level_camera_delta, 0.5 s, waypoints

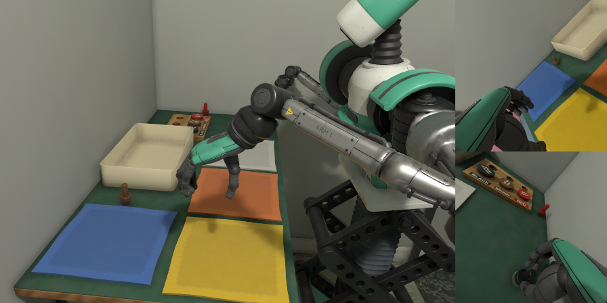R 184 506 1438, 1 100 0, -93 1 37, 22, tips 15 28 124, 24 65 125, 6 65 125, -10 40 66, -21 39 60. L -16 361 572, -1 100 -1, 96 1 -27, 60, tips 15 -10 124, 21 -85 125, 4 -85 125, -12 -85 122, -27 -87 109. Base. Camera 557, 2 44 90, 100 -4 0

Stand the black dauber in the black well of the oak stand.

R500500500500500500487t500506500i500491500m500492500r500501500l501500500 L500500500500500500501t500501500i500500500m500500500r500500500 B500500500
